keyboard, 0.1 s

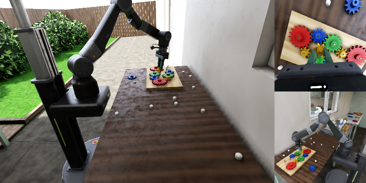R 144 385 1121, -17 98 -7, -39 0 92, 26. Base. Camera 490, -4 46 89, 100 8 0

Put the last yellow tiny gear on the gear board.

> d12 f1 w21 q2 x26
